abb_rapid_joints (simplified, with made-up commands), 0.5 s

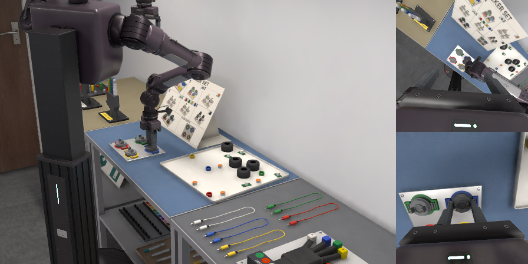R joints 54 34 -100 96 -61 -33 1, 341 -116 40, 0 0 -100, -58 -82 0, 43. L joints 153 -5 -130 95 -36 58 -164, 440 -49 501, 0 0 -100, 0 -100 0, 110. Torso joints 856. Base. Camera -1491 -1171 971, 84 38 -38, 41 -91 0
T_ROB_R: MoveAbsJ [53.8,33.9,-99.6,95.8,-61.0,-32.6,1.3], v10, fine, tool0;
T_ROB_R: g_MoveTo 42.6;
T_ROB_L: MoveAbsJ [152.6,-4.6,-130.4,94.8,-35.8,58.4,-164.3], v10, fine, tool0;
T_ROB_L: g_MoveTo 110.0;
Set_torso [855.9];
Set_base [0.0,0.0,0.0];

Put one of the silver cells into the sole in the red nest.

T_ROB_R: MoveAbsJ [56.7,38.7,-98.7,102.5,-64.7,-31.4,-0.5], v80, fine, tool0;
T_ROB_R: g_MoveTo 28.6;
T_ROB_L: MoveAbsJ [152.6,-4.7,-130.3,94.7,-35.8,58.4,-164.2], v10, fine, tool0;
Set_base [0.0,-0.1,0.0];
